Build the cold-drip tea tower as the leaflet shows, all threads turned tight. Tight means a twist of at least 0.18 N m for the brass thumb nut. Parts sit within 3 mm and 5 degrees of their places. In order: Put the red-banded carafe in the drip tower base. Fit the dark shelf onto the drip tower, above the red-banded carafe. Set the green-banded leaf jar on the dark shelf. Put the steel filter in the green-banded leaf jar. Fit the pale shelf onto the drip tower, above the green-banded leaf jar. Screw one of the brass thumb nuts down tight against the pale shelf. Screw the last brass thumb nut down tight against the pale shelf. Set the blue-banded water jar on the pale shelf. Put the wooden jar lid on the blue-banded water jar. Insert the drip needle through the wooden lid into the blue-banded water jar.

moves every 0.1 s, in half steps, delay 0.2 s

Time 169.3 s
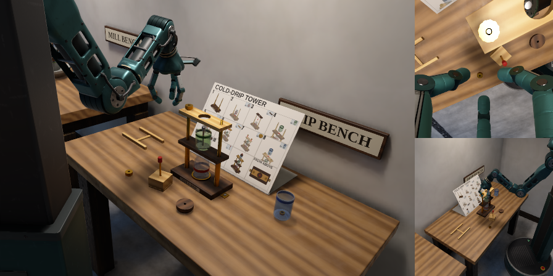C527 R470595514501600500480500402044t500470652i526515652m474515652e441566446

R439580488500478500500
R443582488500478502500
R447584490500478502500
R449588490500478500500
R453590491500478500500
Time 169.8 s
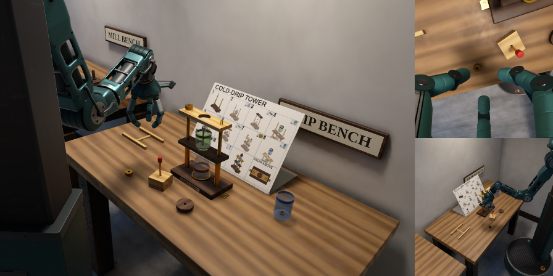C527 R453616511500600499500499400044t500470652i526515652m474515652e431573434

R457592491502478500500
R461590491502478500500
R467584492500480500500
R474574494500484502500
R484556497502490502500
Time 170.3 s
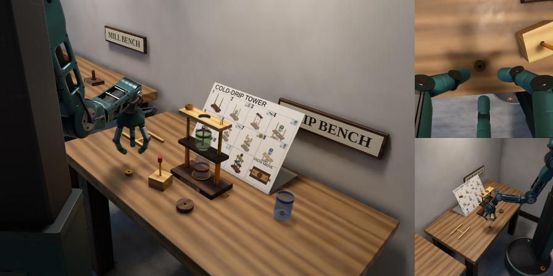C527 R441641509501600499521499402044t500470652i526515652m474515652e427575429

R494540500502494500500
R500520500
hold
hold
R498510500
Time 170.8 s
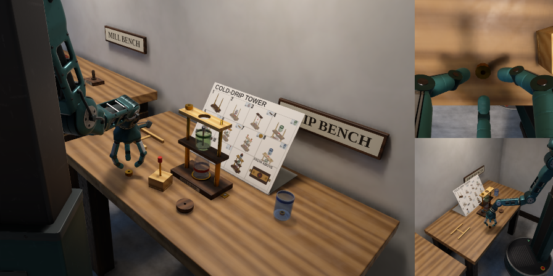C527 R438652508500600500528500404044t500470652i526515652m474515652e427574430

R498524500
R498536502
R500540502
R500534500
R500522500
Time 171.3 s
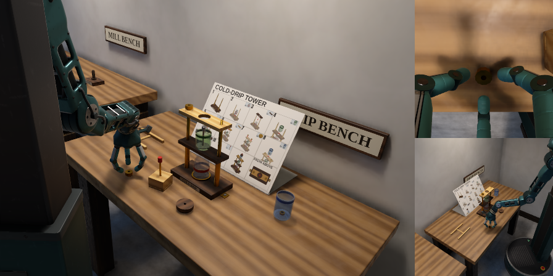C527 R438658508500600500528500404044t500470652i526515652m474515652e427574432

R500512498
hold
hold
hold
Rt500505500i496497500m504498500
Rt500511500i491495500m509495500
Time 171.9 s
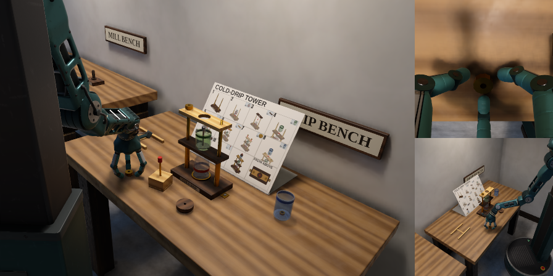C527 R438662508500600500528500404044t500470652i526515652m474515652e428573435

Rt500511500i490494500m510495500
Rt500505500i496498500m504498500
Rt500503499i495497498m505497498
Rt500508496i489494495m510494495
Rt500513494i484491491m516491491
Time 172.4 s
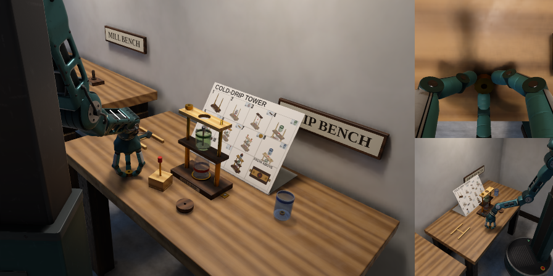C527 R438662508500600500528500404025t500480652i518511652m481511652e428573435

Rm515491492
Ri486492492m514492493
Ri486492493
R500488502
R502470502
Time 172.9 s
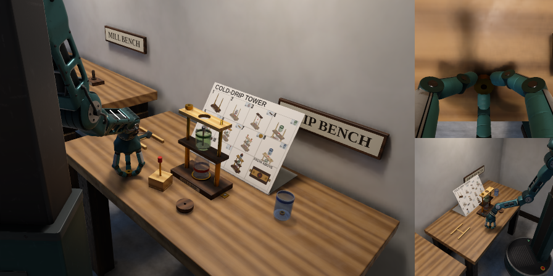C527 R438662508500600500528500404021t500481651i516509651m483510651e428573435

R510448497
R527424494
R541410491
R553408490
R559412488498502502500
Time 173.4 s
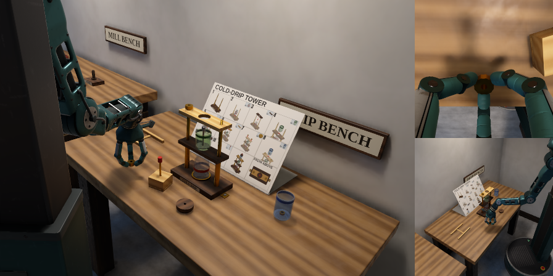C527 R442649508500600500528500404021t500481651i516509651m483510651e428574430

R563414489
R565414489500502500500
R567416487
R569418487498502500500
R573420487498502500500
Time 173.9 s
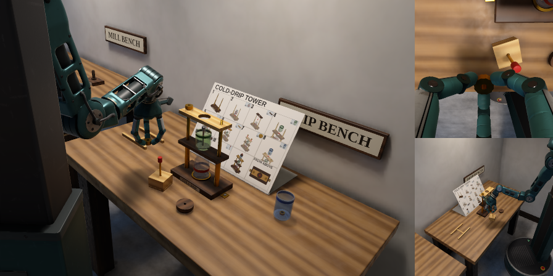C527 R458625504500600500526501404021t500481651i516509651m483510651e431574428

R573424485498504500500
R575426485
R577426486500504500500
R579428484500504500500
R584434482500504500500
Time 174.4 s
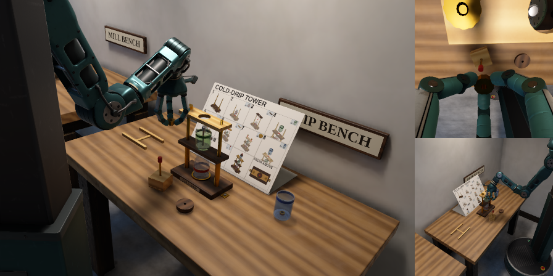C527 R478604500500600500524500403021t500481651i516509651m483510651e442571435

R585438484500504500500
R591448483498506500500
R596462481498508500500
R591484483500508498500
R577512486500508498500
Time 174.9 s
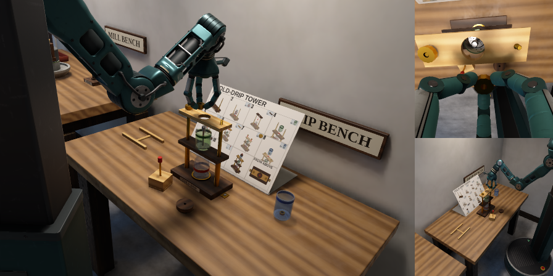C527 R501588495499600500519500402021t500481651i516509651m483510651e458562440

R551530490
R522534496
R506524500
R498512500
hold
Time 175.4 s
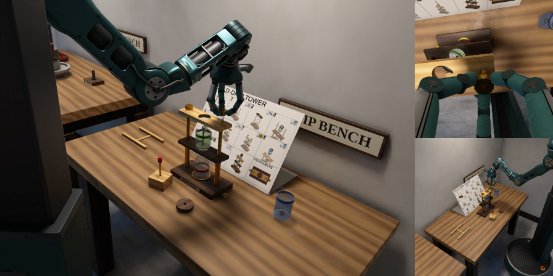C527 R516592493499600500515500401021t500481651i516509651m483510651e468556440

hold
hold
R500502500
R500506500
R500508498
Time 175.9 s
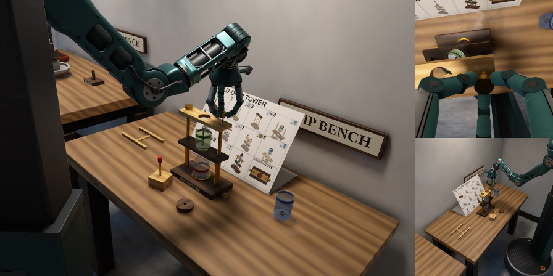C527 R516593493500600500515500401021t500481651i516509651m483510651e467557440

R500508498
R500510500502502498500
R500510500
R498508500500500500500
R500508500
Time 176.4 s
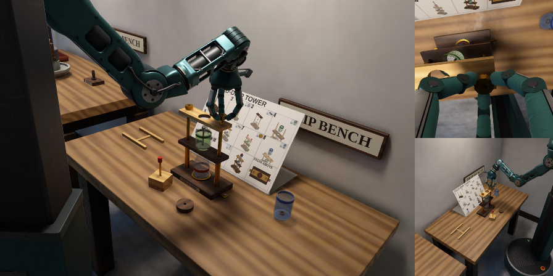C527 R516596492501600500514500401021t500481651i516509651m483510651e466558439

R500510500
R500510500
hold
R500502500
hold
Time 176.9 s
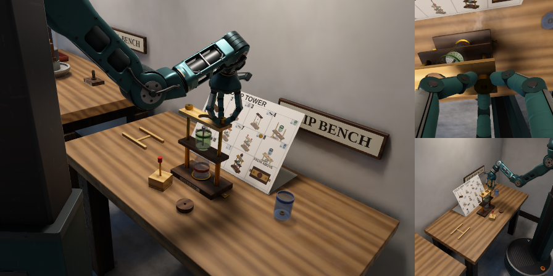C527 R516598492500600500514500401021t500482651i516509651m483510651e466558439

hold
R498500498t500508497i490494495m510493495
Rt500503499i496498499m504498499
R496500496t500499500i501500500m499500500
R494500494m499501500
R493502489t500499500i501501500m498501500
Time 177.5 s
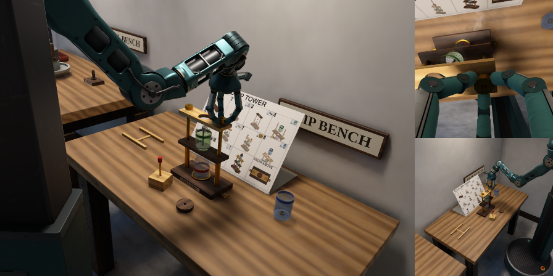C527 R516598492500600500514500401022t500481652i517510652m483510651e466558439

R491500487t500499499i501501499m497502500
R487500485t500496499i505503499m494503500
R485500483t500489499i512507500m489506501
R487500481t500482499i516509501m485508501
R489500479t500477499i517510501m483510501
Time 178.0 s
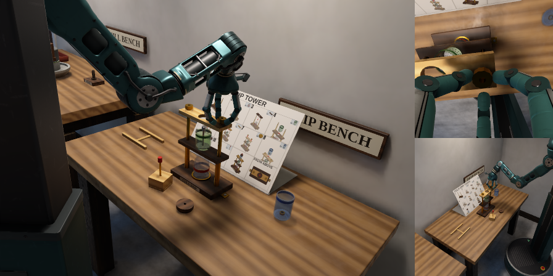C527 R514598490500600500514500401033t500474652i521512651m479512651e464560437

R496500468t500481500i516509500m482510500
R507500460t500490501m488507500
R514500473i507504500
R517500493
R524500504
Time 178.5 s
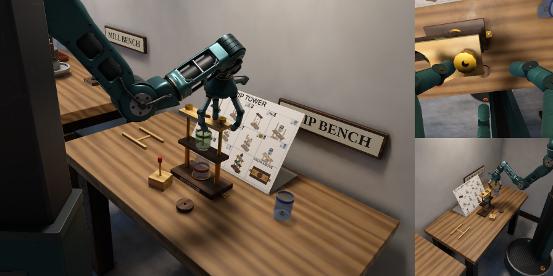C527 R513598482500600500514500401083t500448652i542524652m457525652e462563433

R532500502
R538500495498502500500t500504500
R537500485t500507499
R528500478t500510499
R516500471t500513499
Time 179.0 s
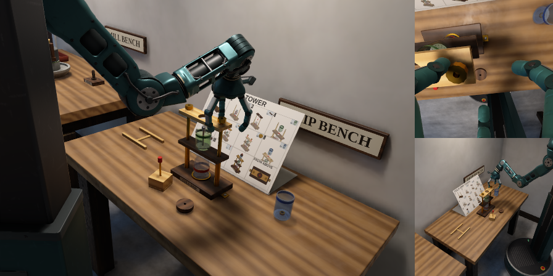C527 R519598482500600500515500401090t500441653i544525652m456525652e466560434

R498500474t500513500
R483500481t500510500
R475500490
R472502500t500501500
R469502508t500497500
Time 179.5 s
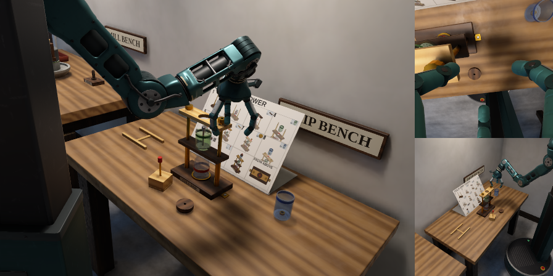C527 R521598476500600500514500401081t500455652i544525652m456525652e467560431

R471502514t500493501
R474502520t500490501
R482502525t500487501
R498502528t500485501
R512502525t500485501
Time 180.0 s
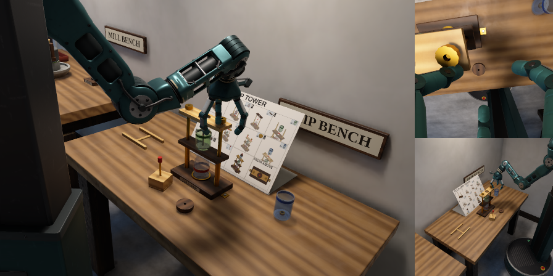C527 R514598478500600500514500401078t500459651i544525652m456525652e463563431

R527500518t500487501
R536500507
R536500495t500498500
R531498486t500503500
R521498482t500506500
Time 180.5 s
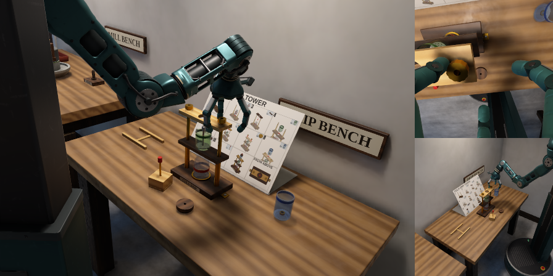C527 R518599482500600500515500401092t500439653i544525652m456525652e465561433

R514498479t500510500
R502500478t500512500
R489500479t500513500
R475502484t500512500
R462500493t500509500
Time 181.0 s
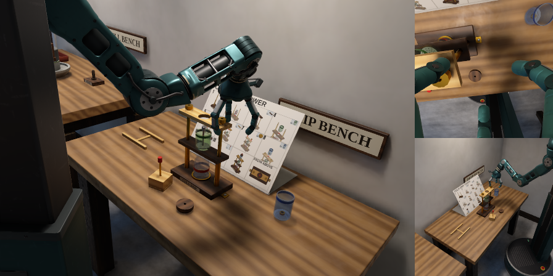C527 R523598478501600500514500401089t500443652i544525652m456525652e468559432

R456500505
R461502515t500499500
R472504522t500494501
R484504525t500490501
R500502526t500487501
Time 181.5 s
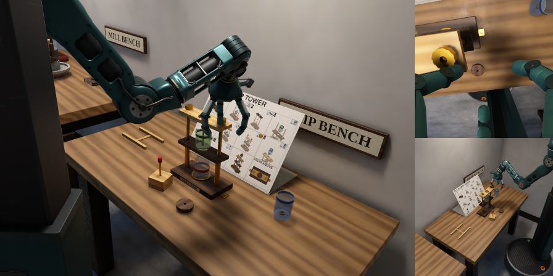C527 R515598477500600500514500401078t500460651i544525652m456525652e463563431

R512502523t500485501
R525500518t500485501
R537500511t500488501
R542500497t500495500
R537500487t500501500
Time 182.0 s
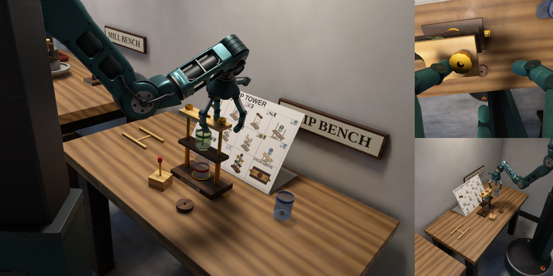C527 R515599482500600500516500401089t500444652i544525652m456525652e464562433

R528500480t500505500
R514498477t500508500
R497498480t500510500
R487500483t500512500
R475500488t500511500
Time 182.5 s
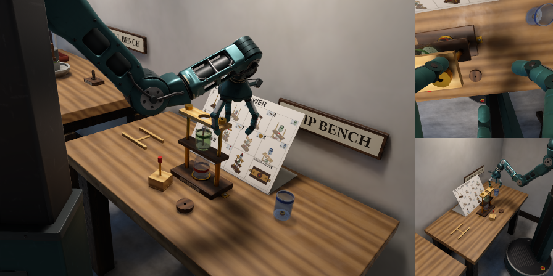C527 R522599479500600500514500401091t500439652i544525652m456525652e468559433

R462500493t500509500
R456500503
R457500513t500498500
R468502524t500493501
R484504527t500490501
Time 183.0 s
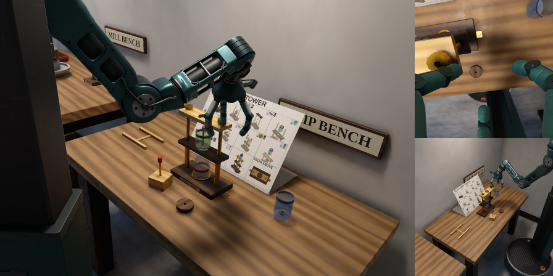C527 R517598476500600500513500401079t500459652i544525652m456525652e464562430

R502504524t500488501
R515502521t500486501
R525500516t500488501
R535500511t500491500
R528502502
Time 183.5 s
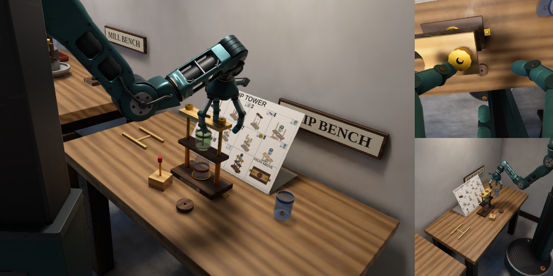C527 R513599481499600500516500401086t500448652i544525652m456525652e463563432

R514500497t500502500
Rt500505500
Rt500507500
Rt500509500
Rt500511500
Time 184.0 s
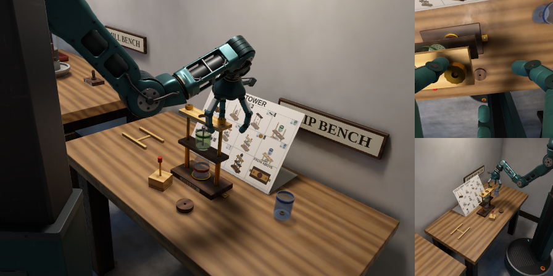C527 R518599482500600500515500401091t500440652i544525652m456525652e466560434

R500500498t500512500
Rt500513500
R505498492t500513500
R517498485t500514500
R524500478t500515499
